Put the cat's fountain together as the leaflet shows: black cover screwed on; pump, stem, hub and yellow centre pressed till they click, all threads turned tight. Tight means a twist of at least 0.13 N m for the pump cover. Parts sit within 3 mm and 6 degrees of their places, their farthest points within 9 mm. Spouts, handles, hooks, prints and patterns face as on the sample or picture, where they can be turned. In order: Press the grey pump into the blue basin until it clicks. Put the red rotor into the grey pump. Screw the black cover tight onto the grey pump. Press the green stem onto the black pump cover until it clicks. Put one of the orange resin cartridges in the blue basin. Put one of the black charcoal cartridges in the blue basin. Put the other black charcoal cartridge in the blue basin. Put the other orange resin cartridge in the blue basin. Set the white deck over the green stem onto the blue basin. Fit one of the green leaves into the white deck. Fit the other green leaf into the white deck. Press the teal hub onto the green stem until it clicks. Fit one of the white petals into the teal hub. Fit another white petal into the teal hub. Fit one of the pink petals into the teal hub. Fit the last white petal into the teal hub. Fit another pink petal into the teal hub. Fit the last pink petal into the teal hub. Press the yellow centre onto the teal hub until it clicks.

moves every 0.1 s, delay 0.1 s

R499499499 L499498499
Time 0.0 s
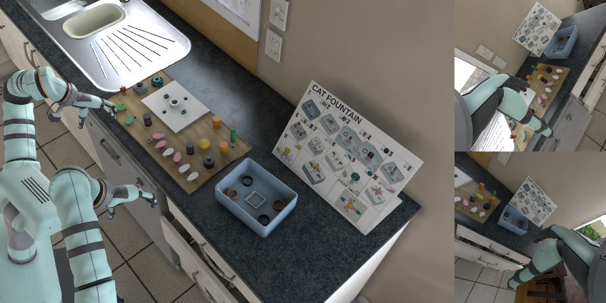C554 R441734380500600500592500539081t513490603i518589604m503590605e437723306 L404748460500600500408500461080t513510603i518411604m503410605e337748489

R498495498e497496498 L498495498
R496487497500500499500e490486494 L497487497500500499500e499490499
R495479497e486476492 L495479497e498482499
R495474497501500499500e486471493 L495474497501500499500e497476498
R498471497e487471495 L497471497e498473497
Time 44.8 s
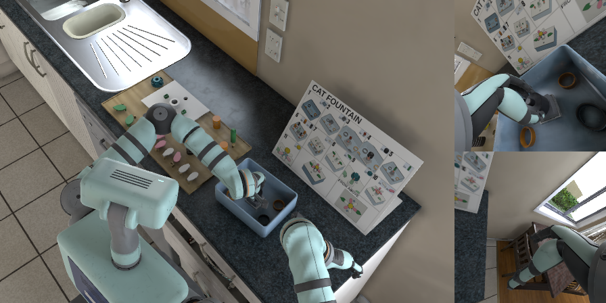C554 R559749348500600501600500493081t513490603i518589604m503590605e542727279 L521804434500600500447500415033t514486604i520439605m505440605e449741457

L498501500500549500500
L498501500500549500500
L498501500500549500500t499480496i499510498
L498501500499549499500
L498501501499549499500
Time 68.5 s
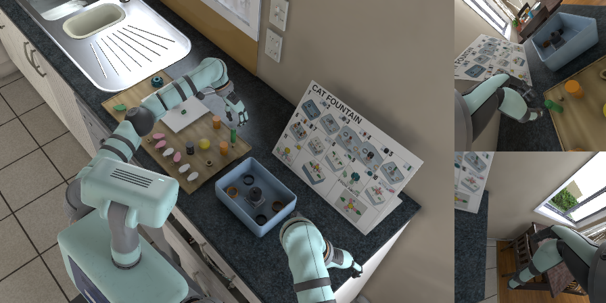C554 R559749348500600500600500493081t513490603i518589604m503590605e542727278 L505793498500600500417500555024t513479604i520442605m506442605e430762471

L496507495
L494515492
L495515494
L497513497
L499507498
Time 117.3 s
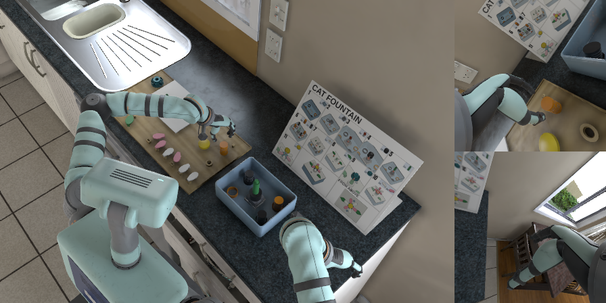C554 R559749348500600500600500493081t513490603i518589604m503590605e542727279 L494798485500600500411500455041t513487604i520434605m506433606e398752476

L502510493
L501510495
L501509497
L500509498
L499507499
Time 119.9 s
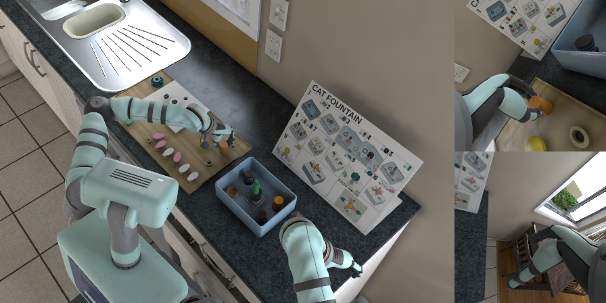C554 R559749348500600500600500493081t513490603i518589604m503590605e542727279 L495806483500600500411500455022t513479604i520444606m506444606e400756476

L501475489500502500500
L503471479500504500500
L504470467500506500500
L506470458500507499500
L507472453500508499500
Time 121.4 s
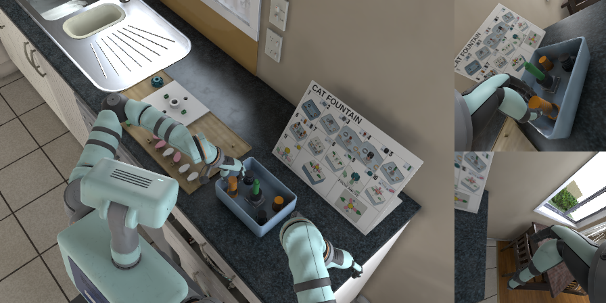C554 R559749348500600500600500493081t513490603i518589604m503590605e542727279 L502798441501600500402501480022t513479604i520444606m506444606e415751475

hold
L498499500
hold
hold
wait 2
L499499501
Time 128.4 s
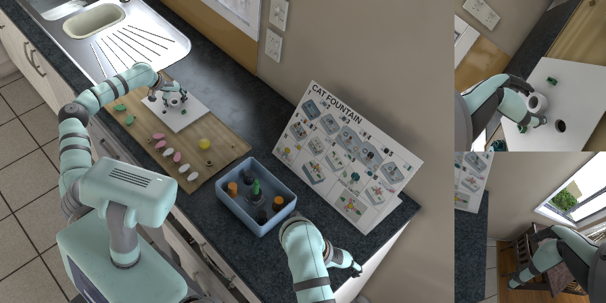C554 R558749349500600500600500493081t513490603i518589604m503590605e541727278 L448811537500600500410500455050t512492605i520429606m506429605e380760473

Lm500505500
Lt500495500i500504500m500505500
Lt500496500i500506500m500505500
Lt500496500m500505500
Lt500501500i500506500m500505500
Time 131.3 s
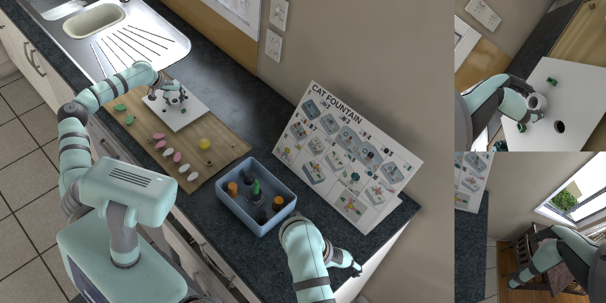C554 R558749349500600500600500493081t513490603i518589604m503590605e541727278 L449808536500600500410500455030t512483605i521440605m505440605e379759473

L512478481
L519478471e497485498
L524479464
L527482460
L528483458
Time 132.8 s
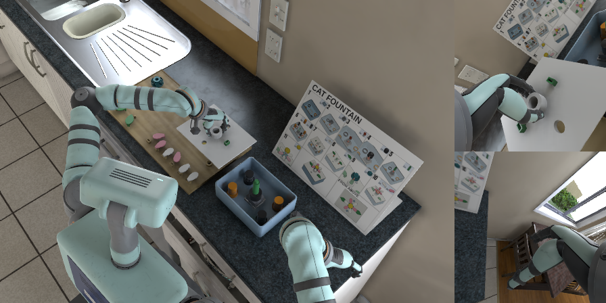C554 R559749348500600500600500493081t513490603i518589604m503590605e542727278 L490783477499600500411500454030t513483605i521440605m505440605e394743474

L527484459
L527484458
L527484458
L528486458
L528489458
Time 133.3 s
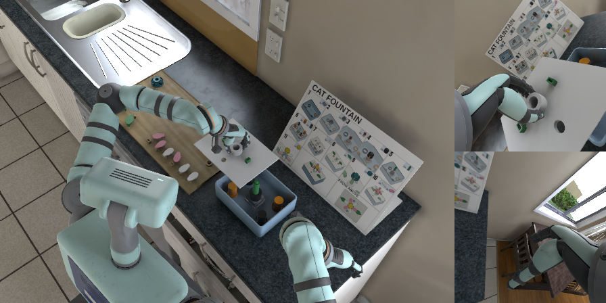C554 R559749348500600500600500493081t513490603i518589604m503590605e542727278 L506775454499600500411499454030t513483605i521440605m505440605e414737472

L525494461500499499500
L521499467
L516505474
L510509482
L505512490
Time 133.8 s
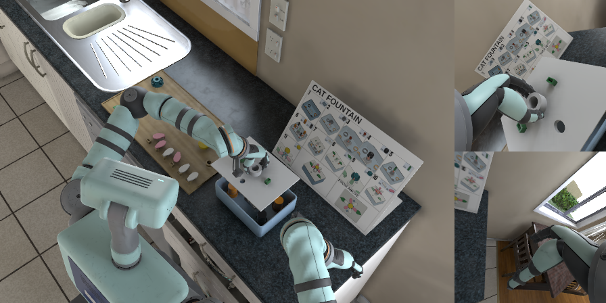C554 R559749348500600500600500493081t513490603i518589604m503590605e542727278 L519775436500600500412500453030t513483605i521440605m505440605e433733464

L502514495
L500511498
hold
hold
hold
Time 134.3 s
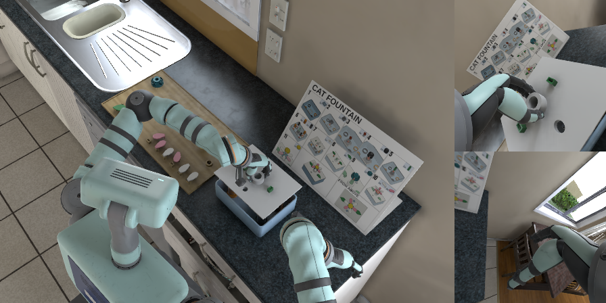C554 R559749348500600500600500493081t513490603i518589604m503590605e542727278 L521781434500600500411500454030t513483605i521440605m505440605e436736464

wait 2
L497498501
hold
L497498501
L498498500
hold
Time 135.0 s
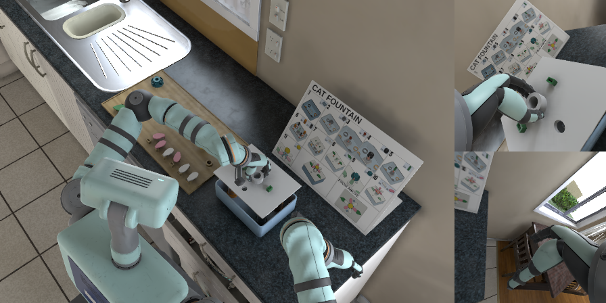C554 R559749348500600500600500493081t513490603i518589604m503590605e542727278 L520781435500600500411500453030t513483605i521440605m505440605e436736464

hold
L498500500
L498502500
L499503500
L499505500
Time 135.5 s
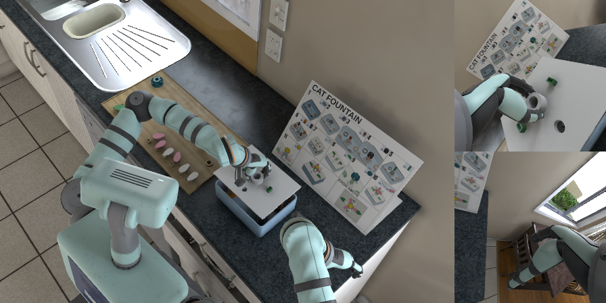C554 R559749348500600500600500493081t513490603i518589604m503590605e542727278 L520782434500600500411500453030t513483605i521440605m505440605e436737464

L498508500
L498510500500501500500
L498511500
L498511500
L498511499
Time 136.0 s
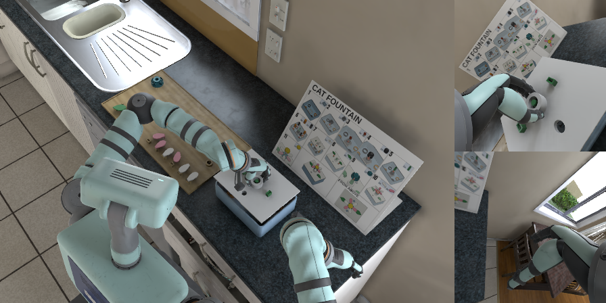C554 R559749348500600500600500493081t513490603i518589604m503590605e542727278 L520789435500600500411500454030t513483605i521440605m505440605e437740465

L498511499
L498508500t501475492i498514496
L499504500
L499501500
hold
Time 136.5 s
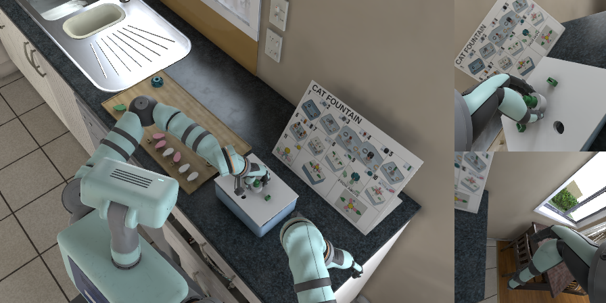C554 R559749348500600500600500493081t513490603i518589604m503590605e542727278 L520794434500600500411500454030t511483604i521440605m505440605e437743466

L498498500
hold
L498498500500499500500
L499498500500497501500t504475493
L499499499500496501500
hold
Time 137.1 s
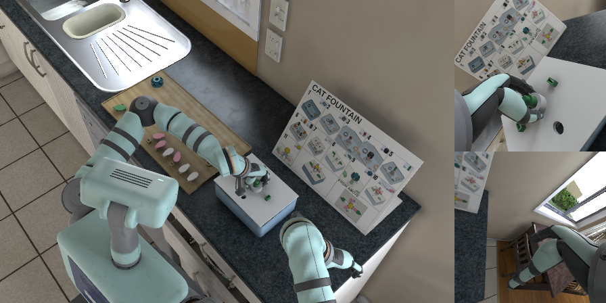C554 R559749348500600500600500493081t513490603i518589604m503590605e542727278 L520794435499600500412499452030t511483604i521440605m505440605e438743465

L498497500500499500500
L498496500
hold
hold
hold
L499498500500502499500
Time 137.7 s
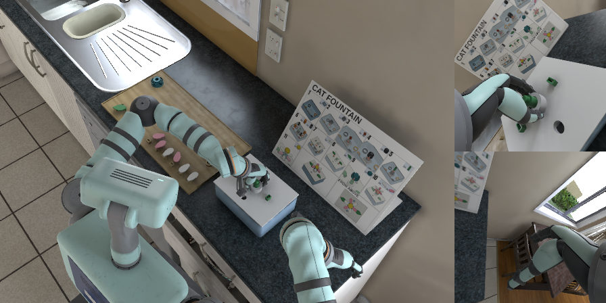C554 R559749348500600500600500493081t513490603i518589604m503590605e542727278 L520794434499600500413499450030t512483604i521440605m505440605e438743465

L498499500501503498500
L498498500501502499500
hold
L498497500
hold
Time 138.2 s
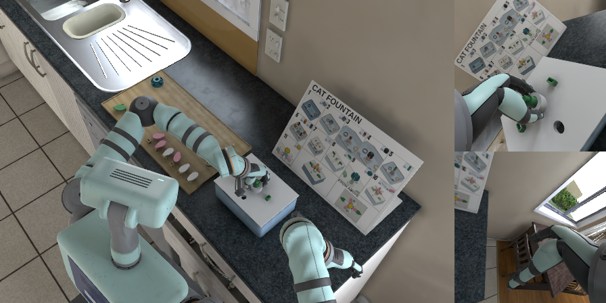C554 R559749348500600500600500493081t513490603i518589604m503590605e542727278 L520794435500600501412500453030t512483604i521440605m505440605e438743465

hold
hold
L499499500
hold
L498501500499499500500
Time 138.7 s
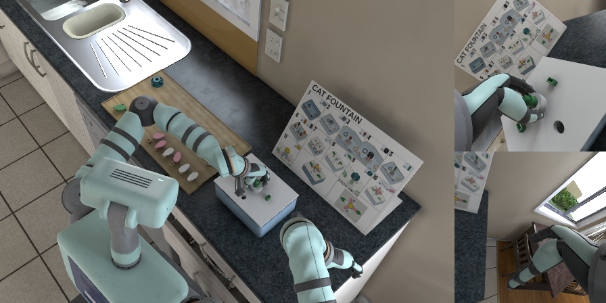C554 R559749348500600500600500493081t513490603i518589604m503590605e542727278 L520794435500600501412500453030t512483604i521440605m505440605e438743465

L498502500
L499503500500500500500
L499503499t503481495i498510497m500509497
L498501499t501493499i499504499m500503499
L498498500t500501500i500499500m500499500
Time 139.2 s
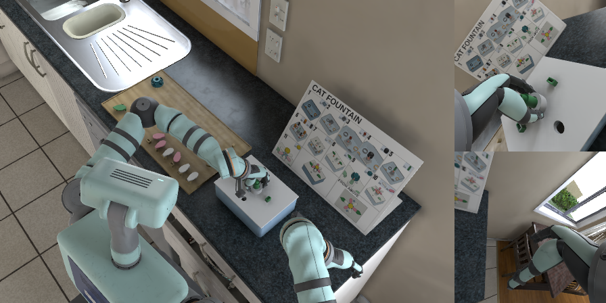C554 R559749348500600500600500493081t513490603i518589604m503590605e542727278 L521797435500600500412500452030t512483604i521440605m505440605e438745465

Lt500501500i500499500m500499500
Lt500501500i500498500m500498500
Lt500502500i500498500m500498500
Lt500505500i500495500m500494500
Lt500506500i500493500m500493500
hold
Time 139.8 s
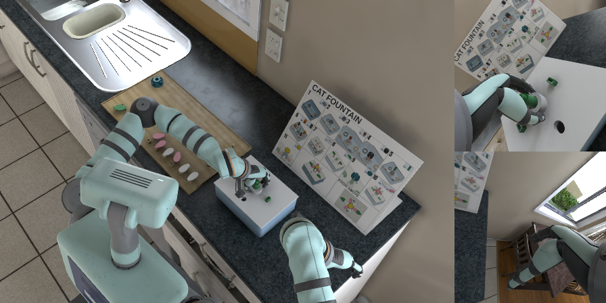C554 R559749348500600500600500493081t513490603i518589604m503590605e542727278 L520797435500600500412500452041t512488605i521435605m506435605e438745465

Lt501502500i499497500
L498497500t501500500
L498491500
L499484500
L499477499
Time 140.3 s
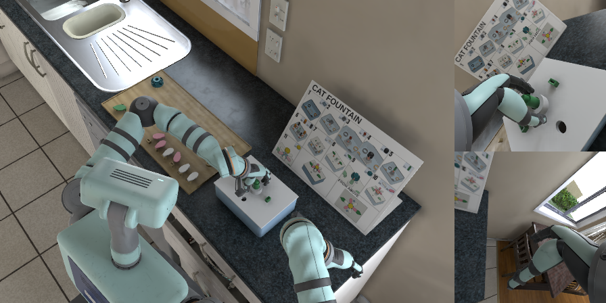C554 R559749348500600500600500493081t513490603i518589604m503590605e542727278 L520794435500600500412500452048t513491605i520431605m506431605e438744465

L498472500
L496475501500499500500
L493480504500497500500
L487484509500494500500
L481487513500490500500
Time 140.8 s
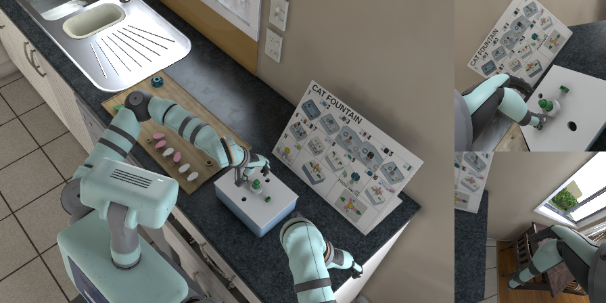C554 R559749348500600500600500493081t513490603i518589604m503590605e542727278 L519782436500600500414500449047t513491605i520431605m506431605e435736464

L474491519500486500500
L468495523500484500500
L466497524500482500500
L466498524500482500500
L467498525500482501500
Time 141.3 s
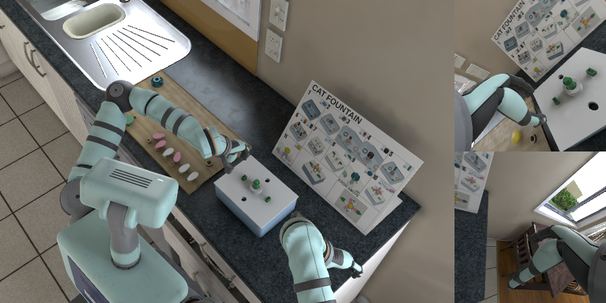C554 R559749348500600500600500493081t513490603i518589604m503590605e542727278 L503779447501600500432500427047t513491605i520431605m506431605e423730467

L467498525500481501500
L467498524500481500500
L467498523501483500500
L472499520501486501500
L480499515500489501500
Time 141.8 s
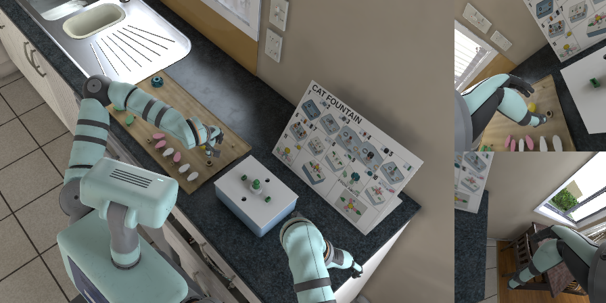C554 R559749348500600500600500493081t513490603i518589604m503590605e542727278 L486779460501600500460501409047t513491605i520431605m506431605e408726468

L489498508500494501500
hold
hold
L499499499
hold
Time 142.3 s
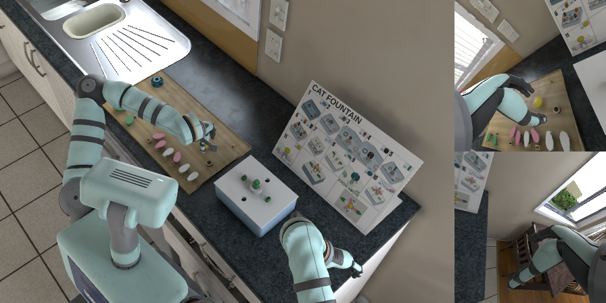C554 R559749348500600500600500493081t513490603i518589604m503590605e542727278 L482779464500600500467500406047t513491605i520431605m506431605e404725468

hold
L499499499
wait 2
B500499500
B501490500
B502476500
B502464499
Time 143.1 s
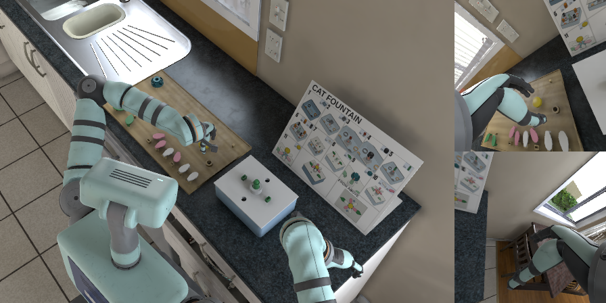C554 R559748348500600500600500493081t513490603i518589604m503590605e543727277 L483779463500600500467500406047t513491605i520431605m506431605e406725467

B503460499
B503465499
B501478500
R491495506499500499500 L492500506499499499500
hold
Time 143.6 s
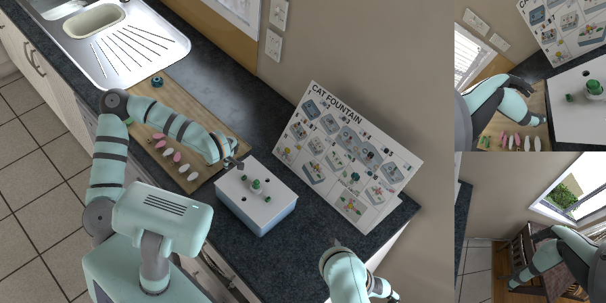C554 R576750333499600501600501493081t513490603i518589604m503590605e556727266 L500779449499600501467500406047t513491605i520431605m506431605e420725456

L492500505
R501499499
hold
hold
hold
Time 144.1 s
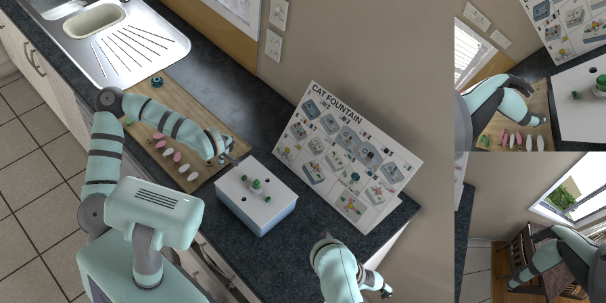C554 R574749336500600500600500493081t513490603i518589604m503590605e556727266 L497779451500600500467500406047t513491605i520431605m506431605e420725456

hold
hold
hold
L491501505500495500500
L482504511500490500500
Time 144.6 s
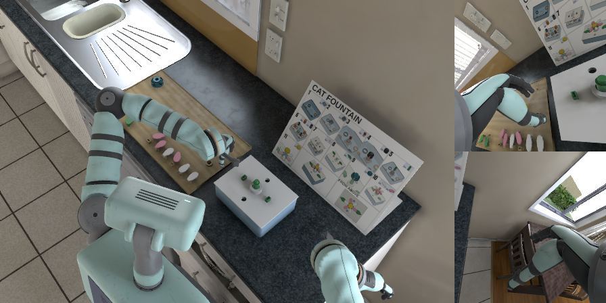C554 R573749336500600500600500493081t513490603i518589604m503590605e556727266 L496779451500600500468500405047t513491605i520431605m506431605e420725456

L473506517500486500500
L467507522500483500500
L465508524500482500500
L465509524500482500500
L466509524500482501500
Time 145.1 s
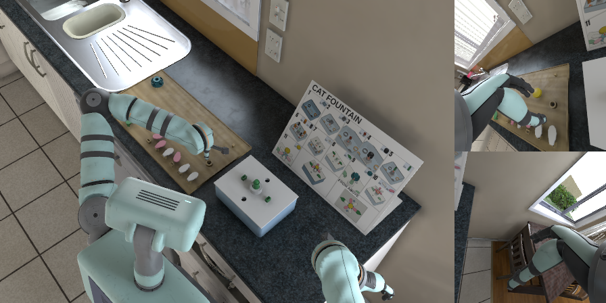C554 R573749336500600500600500493081t513490603i518589604m503590605e556727266 L481784462501600499497499400047t513491605i520431605m506431605e409726456

L466509523500481501500
L466508523501481501500
L466508523501482500500
L466509523500482500500
L465508523500482501500
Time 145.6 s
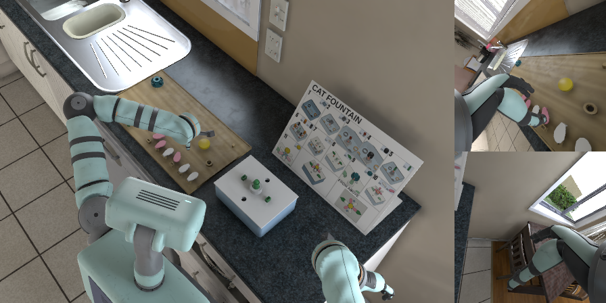C554 R573749336500600500600500493081t513490603i518589604m503590605e556727266 L462790476501600499532499405047t513491605i520431605m506431605e397729455

L465508523501482501500
L466509523501481500500
L466509523500481500500
L466508523500482500500
L467508522501482501500
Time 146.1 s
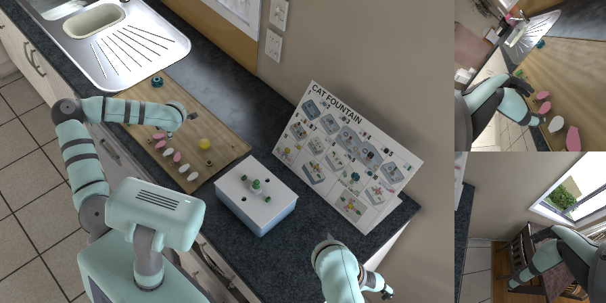C554 R573749336500600500600500493081t513490603i518589604m503590605e556727266 L443795489501600499564499423047t513491605i520431605m506431605e388733453

L466508522501482501500
L466508523500482500500
L466508523500482500500
L466508523501482500500
L467508523501482500500
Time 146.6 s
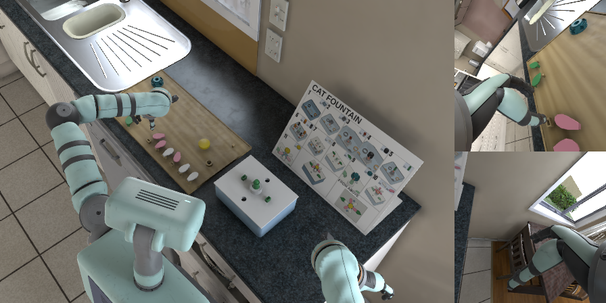C554 R573749336500600500600500493081t513490603i518589604m503590605e556727266 L424801502500600499586499450047t513491605i520431605m506431605e384736452

L467508522501482501500
L468508521501482501500
L473506518501485500500
L479504513500489500500
L489501506
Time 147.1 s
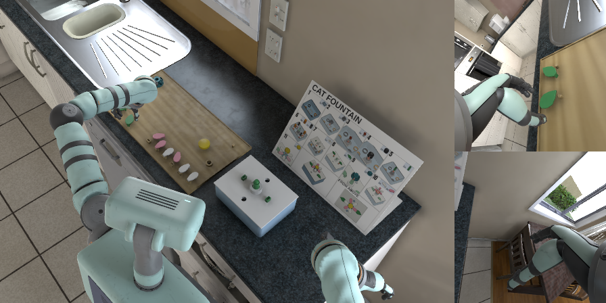C554 R573749336500600500600500493081t513490603i518589604m503590605e556727266 L407806514501600499598499480047t513491605i520431605m506431605e385739453

L497499501501499500500
hold
hold
hold
hold
L501498498
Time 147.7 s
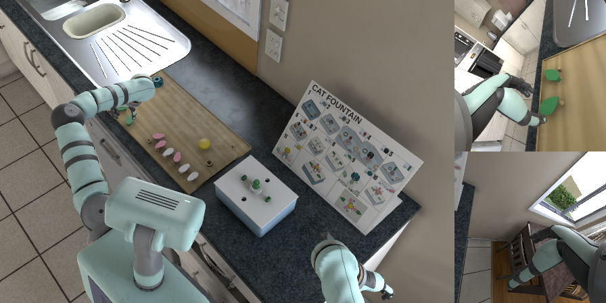C554 R573749336500600500600500493081t513490603i518589604m503590605e556727266 L406806515500600500598500482047t513491605i520431605m506431605e386739454

L502498498
hold
hold
hold
L501506503t500499500i500501500m500501500
L503513506500499501500
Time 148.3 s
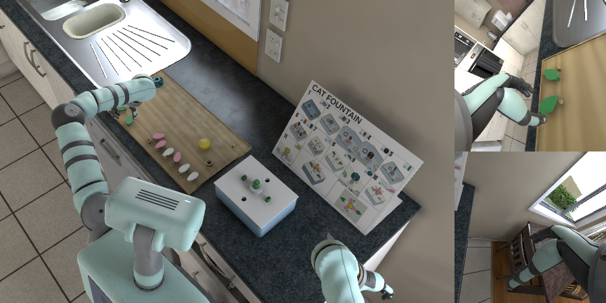C554 R573749336500600500600500493081t513490603i518589604m503590605e556727266 L406806515500600500598500482047t513491605i520431605m506431605e386739454

L502514505e514504507
L501511502e509502504
L500505500
hold
hold
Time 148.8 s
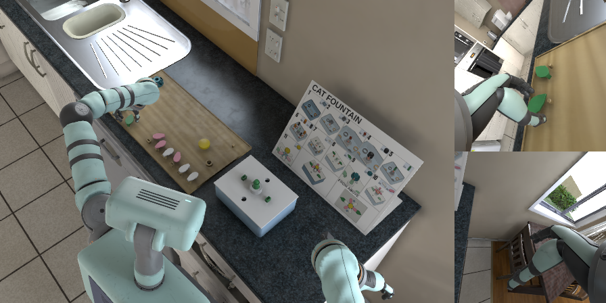C554 R573749336500600500600500493081t513490603i518589604m503590605e556727266 L407813517499600500599501483046t513490605i520431605m506432605e390741456

Lt500497500i500503500m500503500
Lt500495500i500505500m500505500
Li500505500m500505500
Lt500495500i500505500m500505500
Lt500496500i500505500m500505500
